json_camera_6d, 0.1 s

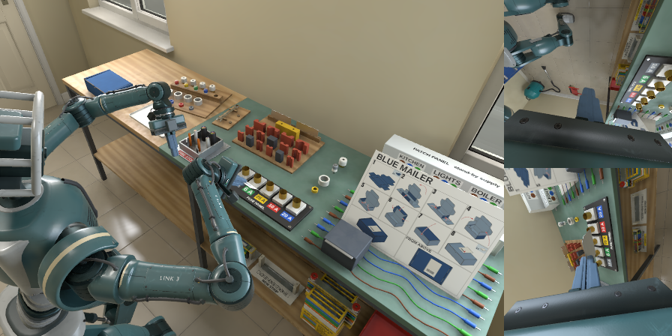R -32 41 1054, 50 14 85, -48 87 14, 0. L -263 -52 1175, 19 95 24, 82 -29 50, 0. Base. Camera 1810, 1 -74 -67
{"right": {"position": [-0.032, 0.041, 1.054], "rotation": [0.720, 0.475, -0.505, -0.475, 0.869, 0.139], "gripper": 0.000}, "left": {"position": [-0.263, -0.052, 1.175], "rotation": [-0.542, -0.099, 0.835, 0.818, -0.292, 0.496], "gripper": 0.000}, "base": [0.000, 0.000, 0.000]}

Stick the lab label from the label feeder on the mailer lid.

{"right": {"position": [-0.032, 0.041, 1.054], "rotation": [0.720, 0.475, -0.505, -0.476, 0.869, 0.139], "gripper": 0.000}, "left": {"position": [-0.263, -0.052, 1.175], "rotation": [-0.542, -0.099, 0.835, 0.818, -0.292, 0.496], "gripper": 0.000}, "base": [0.006, 0.029, 0.000]}
